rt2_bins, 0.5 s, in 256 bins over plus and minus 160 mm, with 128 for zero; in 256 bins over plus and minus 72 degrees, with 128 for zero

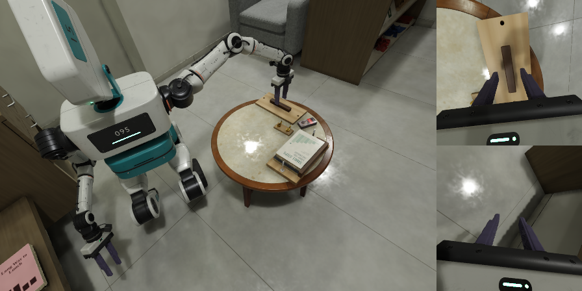R 333 -323 322, 57 0 -82, 71 -49 50, 50. L -50 785 482, 0 -1 -100, -30 95 -1, 56. Base. Camera 785 149 1364, -62 16 -77, 41 90 -14

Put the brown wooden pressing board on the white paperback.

0 128 128 128 128 128 128 156 128 128 100 129 128 128 144 128 128 128
